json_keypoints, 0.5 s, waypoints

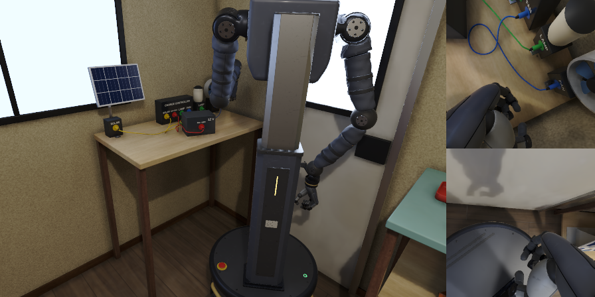R 101 -151 513, -19 60 -78, 22 -74 -63, 10, tips 17 29 106, 17 65 108, 7 43 74, -10 41 66, -22 39 59. L 583 239 925, 79 -18 -58, 48 -42 77, 11, tips 17 -29 107, 17 -65 108, 7 -44 74, -10 -41 65, -22 -40 58. Base. Camera -1091 112 1319, 91 9 -40, 11 -99 3
{"right": {"points": [123.4, -223.1, 605.9, 97.6, -139.6, 522.4, 104.2, -161.9, 503.4], "thumb": [16.9, 29.3, 105.8], "index": [17.4, 65.2, 108.0], "middle": [6.6, 43.4, 74.0], "ring": [-10.0, 40.7, 66.1], "little": [-21.6, 38.6, 59.3]}, "left": {"points": [487.8, 261.2, 995.0, 590.0, 232.8, 936.8, 575.4, 245.6, 913.0], "thumb": [17.4, -28.7, 106.6], "index": [17.4, -65.1, 108.1], "middle": [6.7, -43.8, 73.8], "ring": [-9.9, -40.6, 65.2], "little": [-21.8, -39.6, 58.5]}, "base": [0.0, 0.0, 0.000]}

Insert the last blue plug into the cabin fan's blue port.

{"right": {"points": [124.2, -223.1, 607.0, 98.0, -139.6, 523.5, 104.7, -162.5, 504.2], "thumb": [16.3, 29.2, 106.1], "index": [17.0, 66.3, 108.1], "middle": [6.6, 43.5, 74.2], "ring": [-10.1, 40.9, 65.6], "little": [-20.9, 38.5, 59.3]}, "left": {"points": [478.9, 252.7, 1004.2, 582.9, 220.2, 951.5, 569.3, 232.6, 926.3], "thumb": [17.9, -28.0, 107.2], "index": [16.9, -64.9, 108.0], "middle": [6.6, -43.8, 73.2], "ring": [-9.9, -40.6, 65.1], "little": [-21.3, -38.6, 60.0]}, "base": [0.1, 0.0, 0.001]}
